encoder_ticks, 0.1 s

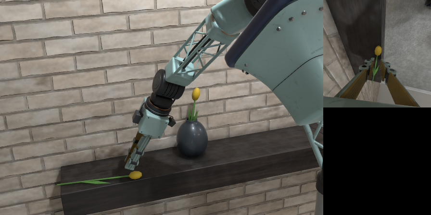R joints -27 23 109 33 27 -83, 715 436 1208, 25 40 -88, -97 16 -20, 23. Torso joints 184. Camera -420 585 1839, 91 -22 -35, -26 -97 -5
1745,2311,3293,2420,2355,1100,23,184

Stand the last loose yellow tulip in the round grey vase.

1753,2316,3302,2498,2348,1029,23,184
